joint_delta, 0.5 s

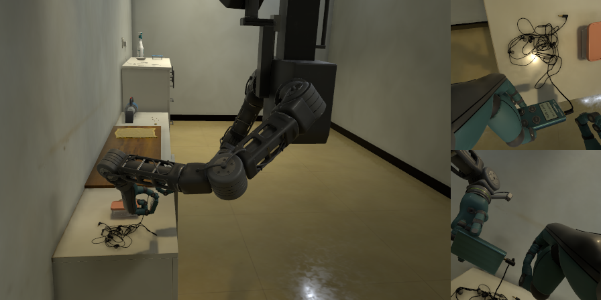R joints 17 25 -71 109 -62 -64 98, 475 17 155, 74 20 -64, 66 -5 75, 0, tips 17 39 106, 19 51 107, 7 44 68, -10 41 60. L joints 50 28 -54 71 82 -101 60, 485 125 155, -80 -47 -37, -38 -9 92, 24, tips 13 -22 124, 13 -76 125, 6 -45 62, -10 -43 56. Torso joints 56. Base. Camera 452 1412 715, -15 -95 -28, -99 15 4

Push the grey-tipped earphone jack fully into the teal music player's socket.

R500500500500500500499501t500502499i501499500m500500499r500500500 L500500500500500500500485t503464486i506535490m500500501r500500500 B500500500
